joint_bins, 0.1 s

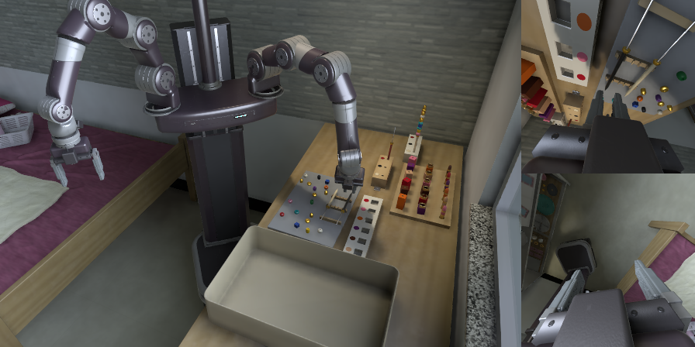R joints 46 12 33 99 0 36 -46, 309 -446 301, 0 0 -100, 0 -100 0, 94. L joints 24 65 16 86 -43 35 -17, 352 412 82, -35 27 -90, -54 -84 -4, 19. Torso joints 816. Base. Camera 1321 -139 951, -79 18 -59, 26 97 -4

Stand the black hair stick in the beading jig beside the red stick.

128 128 128 128 128 128 128 255 122 135 125 121 128 139 124 53 128 128 128 128
